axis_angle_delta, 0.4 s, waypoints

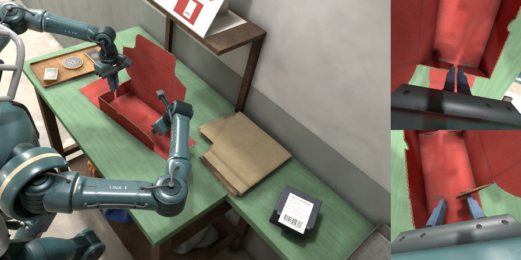R 528 -152 843, 14 54 -83, 98 2 18, 50. L 521 96 868, 1 -12 -99, -100 -2 0, 7. Base. Camera -112 -774 1780, 56 41 -72, 67 -73 11

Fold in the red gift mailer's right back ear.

right position: 0.8 5.2 0.5; rotation: -0.82 -0.52 -0.21 20.1
left position: 0.2 0.1 -1.3; rotation: 0.71 0.70 0.08 0.6; gripper: 1.0
base: 0.0 0.0 0.0
